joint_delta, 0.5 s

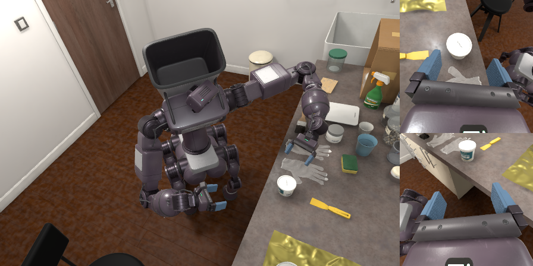R joints 61 29 -4 119 -94 79 -44, 641 -41 139, 0 95 -32, 99 4 13, 94. L joints -20 90 49 120 -39 42 -66, 592 367 158, 36 -76 -54, -90 -43 0, 94. Torso joints 70. Camera 1272 -186 1205, -69 12 -71, 30 95 -12

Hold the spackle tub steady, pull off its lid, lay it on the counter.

R593409376344461492455500 L562627379443602470402500
